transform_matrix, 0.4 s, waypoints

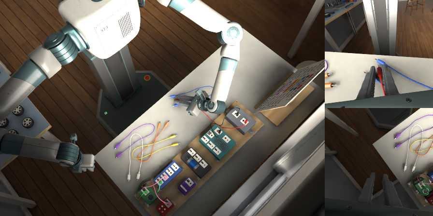R 423 -483 208, 0 1 -100, 70 71 1, 22. L 399 79 22, -78 -24 -58, -28 96 -1, 19. Base. Camera 937 -375 1589, -33 21 -92, 68 73 -7
right matrix: -0.711 0.703 0.002 0.423 0.703 0.711 0.006 -0.483 0.003 0.006 -1.000 0.208; gripper: 0.022
left matrix: -0.556 -0.285 -0.781 0.399 -0.160 0.959 -0.236 0.079 0.816 -0.007 -0.579 0.022; gripper: 0.019
base: 0.000 0.000 0.000

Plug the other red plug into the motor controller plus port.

right matrix: -0.711 0.703 0.003 0.424 0.703 0.711 0.007 -0.483 0.003 0.007 -1.000 0.208
left matrix: -0.558 -0.285 -0.779 0.400 -0.170 0.959 -0.229 0.079 0.812 0.005 -0.583 0.024; gripper: 0.029
